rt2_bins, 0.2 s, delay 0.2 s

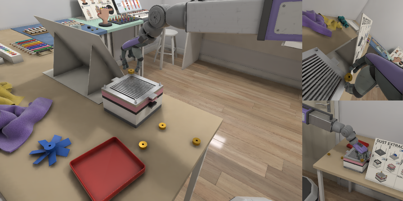R 797 -27 892, 0 0 -100, 100 1 0, 37, tips 15 22 122, 24 73 123, 7 74 123, -9 32 79, -18 32 70. Base. Camera 391 517 1216, 40 -71 -58, -85 -52 5

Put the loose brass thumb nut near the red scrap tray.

0 128 128 127 128 128 128 154 128 128 128 128 128 128 128 128 128 128 128 128 128 128 128 128 128 128
